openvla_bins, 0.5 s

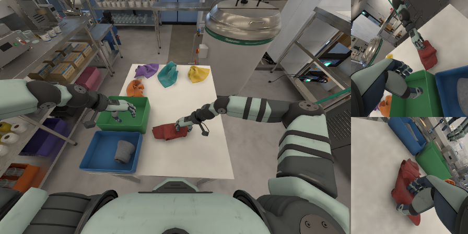R 46 74 662, -1 56 83, -99 -12 7, 44, tips 13 11 104, 18 67 105, 3 67 105, -11 69 102. L -220 3 526, -1 56 83, -87 40 -28, 46, tips 13 -10 104, 17 -69 105, 3 -68 105, -11 -69 102. Base. Head 0 56. Camera 1411, 0 -56 -83

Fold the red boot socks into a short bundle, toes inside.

127 129 129 128 128 128 127 128 130 128 128 125 128 128 126 128 128 125 128 128 128 128 128 128 128 146 128 128 128 128 128 128 128 128 128 128 128 128 128 128 128 128 128
